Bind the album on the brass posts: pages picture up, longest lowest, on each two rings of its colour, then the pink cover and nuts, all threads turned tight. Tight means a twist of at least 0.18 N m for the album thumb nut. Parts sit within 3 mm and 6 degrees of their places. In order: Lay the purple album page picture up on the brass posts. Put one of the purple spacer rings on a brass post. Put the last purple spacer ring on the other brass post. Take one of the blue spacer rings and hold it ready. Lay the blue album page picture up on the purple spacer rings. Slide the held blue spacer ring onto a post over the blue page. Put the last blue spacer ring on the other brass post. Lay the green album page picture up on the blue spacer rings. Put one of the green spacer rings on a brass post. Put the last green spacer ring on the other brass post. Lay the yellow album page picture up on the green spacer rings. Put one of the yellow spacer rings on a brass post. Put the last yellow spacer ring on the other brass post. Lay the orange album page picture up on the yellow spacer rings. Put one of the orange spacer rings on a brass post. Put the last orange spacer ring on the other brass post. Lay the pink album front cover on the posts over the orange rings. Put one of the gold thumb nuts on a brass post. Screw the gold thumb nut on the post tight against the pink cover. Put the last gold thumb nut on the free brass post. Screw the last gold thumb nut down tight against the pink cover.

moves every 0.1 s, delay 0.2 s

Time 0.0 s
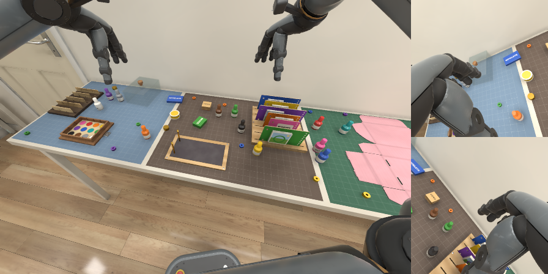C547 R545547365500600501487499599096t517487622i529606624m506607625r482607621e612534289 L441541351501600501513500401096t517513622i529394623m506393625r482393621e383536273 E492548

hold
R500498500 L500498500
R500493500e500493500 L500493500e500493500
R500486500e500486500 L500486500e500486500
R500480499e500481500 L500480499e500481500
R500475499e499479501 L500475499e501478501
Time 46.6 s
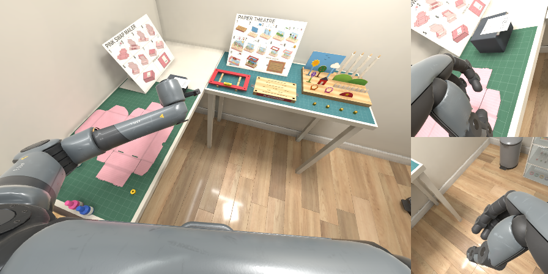C555 R653616274467573560592539503021t517528624i525565625m506566625r487540566e581591181 L465624373504600503549501413015t517476608i526432609m506457574r487460567e404584293 E504556

B569500502
B567500502
B564500501
B560500501
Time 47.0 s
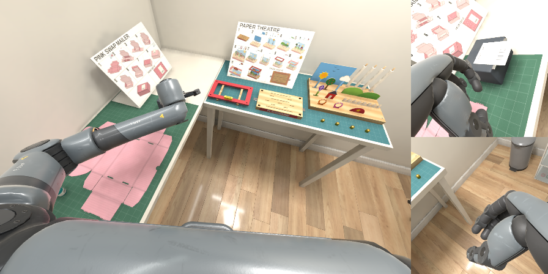C555 R653616274467573560592539503021t517528624i525565625m506566625r487540566e581591181 L465624373504600503549500413015t517476608i526432609m506457574r487460567e404584292 E504556

B555500501
B550500501
B544500500
B537500500
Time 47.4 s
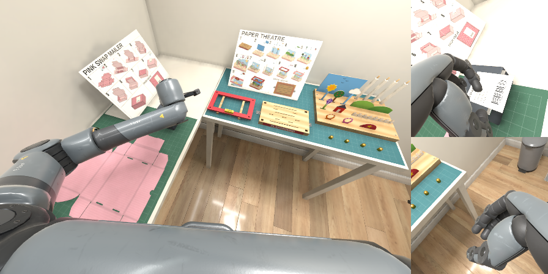C555 R653616274467573560592539503021t517528624i525565625m506566625r487540566e581591178 L465624373504600503549500413015t517476608i526432609m506457574r487460567e404584289 E504556

B530500500
B522500500
B515500500
hold
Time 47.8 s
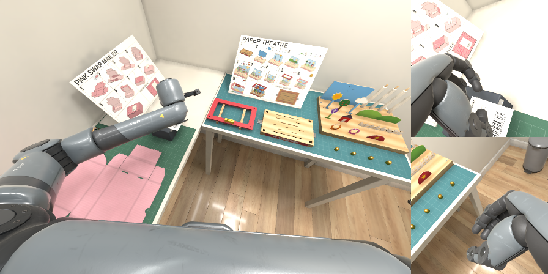C555 R653616274467573560592539503021t517528624i525565625m506566625r487540566e581591179 L465624373504600503549500413015t517476608i526432609m506457574r487460567e404584291 E504556

B502500503
B500500510
B500500519
L499501501 B499500529
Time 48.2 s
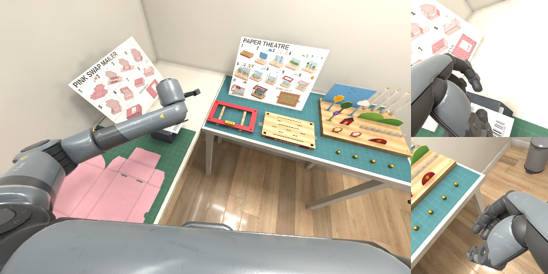C555 R653616274467573560592539503021t517528624i525565625m506566625r487540566e581591181 L465624373504600503549501413015t517476608i526432609m506457574r487460567e404584293 E504556

R499500502 B500500538
L498500500 B500500546
B500500553
R499500501 B500500559
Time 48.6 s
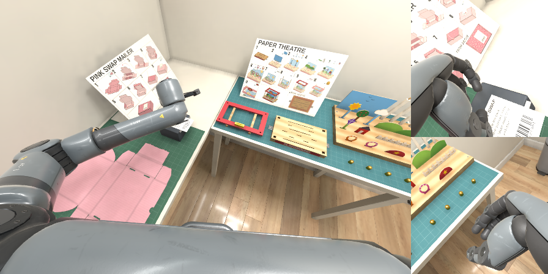C555 R653616274467573560592539503021t517528624i525565625m506566625r487540566e581591180 L465624373504600503549501413015t517476608i526432609m506457574r487460567e405584294 E504556

B500500565
L499500500500499500500 B500500571
B500500575
B500500579
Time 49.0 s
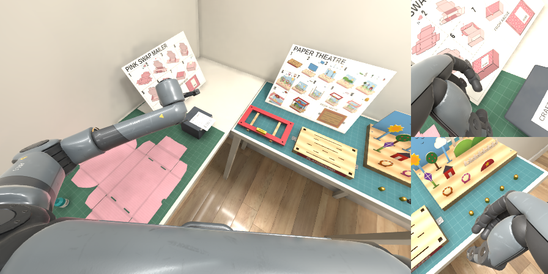C555 R652616274467573560592539503021t517528624i525565625m506566625r487540566e581591181 L465624373504600503549501413015t517476608i526432609m506457574r487460567e403584293 E504556

B500500582
B500500583
B500500583
B500500583
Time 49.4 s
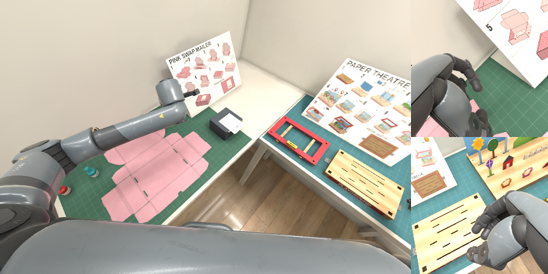C555 R652616274467573560592539503021t517528624i525565625m506566625r487540566e580591179 L464624373504600503549501413015t517476608i526432609m506457574r487460567e406584295 E504556

R500499500500499500500 B500500582
B500500580
B500500575
B500500570
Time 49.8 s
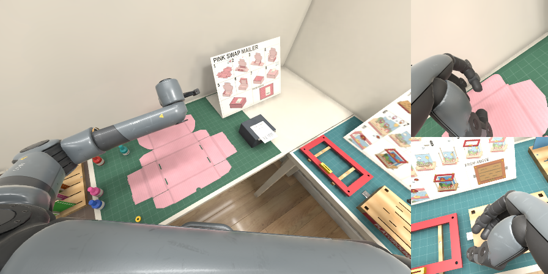C555 R652616274466573559592539504021t517528624i525565625m506566625r487540566e581591179 L464624373504600503549501413015t517476608i526432609m506457574r487460567e406584295 E504556

B500500566
B500500560
R500500499 B500500552
B500500544
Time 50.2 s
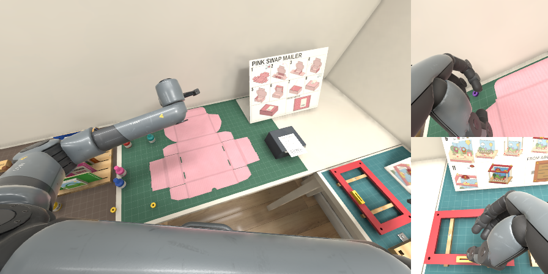C555 R652616274466573559592539504021t517528624i525565625m506566625r487540566e581591179 L464624373504600503549501413015t517476608i526432609m506457574r487460567e405584295 E504556

L501500500 B500500536
R501500499500501500500 B500500528
B500500519
R500500499 L501500500 B500500510
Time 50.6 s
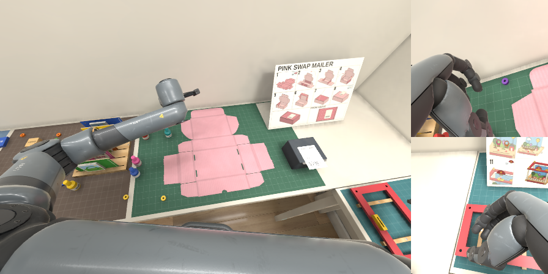C555 R653616274467573559592539504021t517528624i525565625m506566625r487540566e581591180 L465624373504600503549501413015t517476608i526432609m506457574r487460567e404584294 E504556

L502500500
hold
hold
R500500499 L500500500500501500500
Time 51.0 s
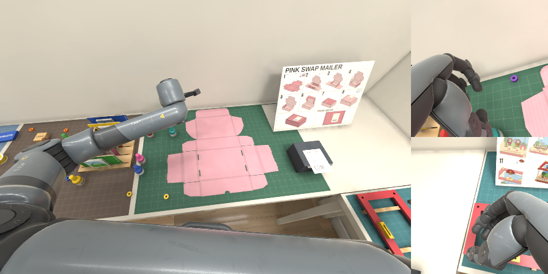C555 R653616274467573560592539503021t517528624i525565625m506566625r487540566e582591181 L465624373504600503549501413015t517476608i526432609m506457574r487460567e404584293 E504556

hold
R500500500
hold
hold
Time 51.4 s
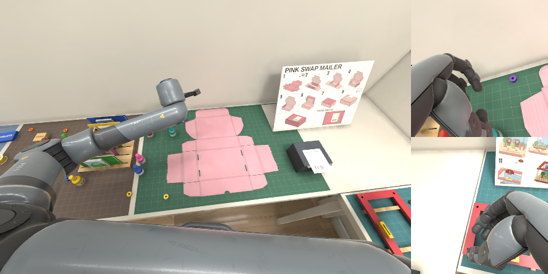C555 R653616274467573560592539503021t517528624i525565625m506566625r487540566e581591181 L465624373504600503549501413015t517476608i526432609m506457574r487460567e404584293 E504556

B500500497
B501500487
B503500471
R501500499 L502500500 B505500455
R501501498 B506500443
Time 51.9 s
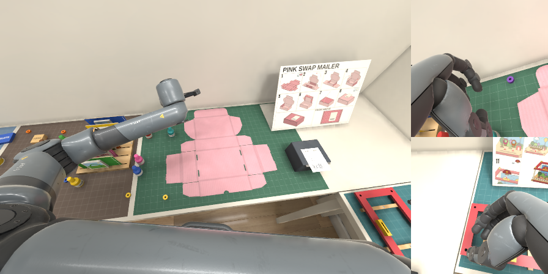C555 R653616274467573560592539503021t517528624i525565625m506566625r487540566e582591182 L465624373504600503549501413015t517476608i526432609m506457574r487460567e403584292 E504556

L502500501 B507500434
R501500499 B507500429
B507499426
B507499426
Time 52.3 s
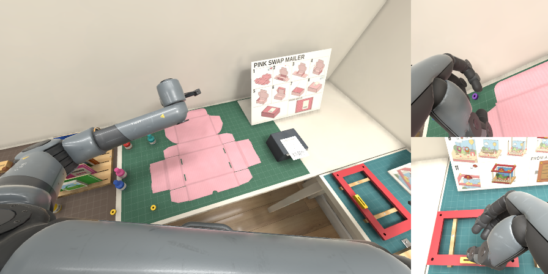C555 R653616273467573560592539503021t517528624i525565625m506566625r487540566e582591183 L465624373504600503548501413015t517476608i526432609m506457574r487460567e402584290 E504556

L501500500 B508499430
L501500500 B507500437
B506500446
B504500458
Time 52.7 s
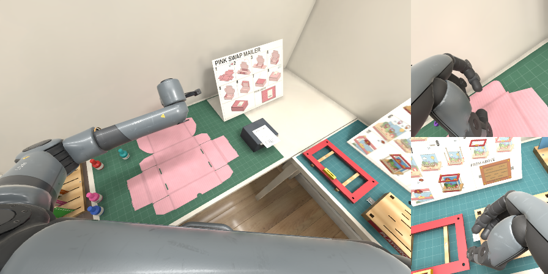C555 R653616273467573560592539503021t517528624i525565625m506566625r487540566e582591183 L466624373504600503548501413015t517476608i526432609m506457574r487460567e403585290 E504556

R499499500 L498499499 B503500473
B501500488
R498499502 L497500499 B500500504
B500500519
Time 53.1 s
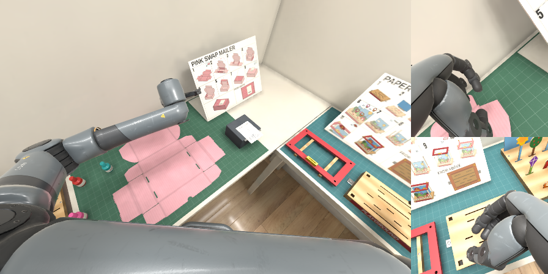C555 R653616273467573560592539503021t517528624i525565625m506566625r487540566e581591181 L465624373504600503549501413015t517476608i526432609m506457574r487460567e404584293 E504556

L499500500 B500500535
R499500501 L499500500 B500500549
R499500502 L498500500 B500500559
B500500567
